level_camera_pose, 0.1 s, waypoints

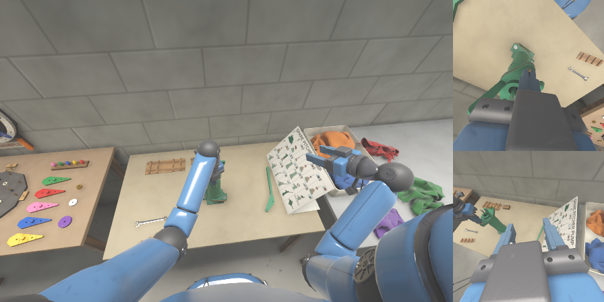R 322 515 408, -45 50 74, 85 0 52, 60. L -61 730 417, 0 100 0, -86 0 -51, 3. Base. Camera 1024, 0 78 63, 100 0 0
R581629352455550574585500552060 L485682354500600500414500449003 B500500500

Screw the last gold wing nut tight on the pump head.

R581629352455550574585500552059 L485682354500600500404500472004
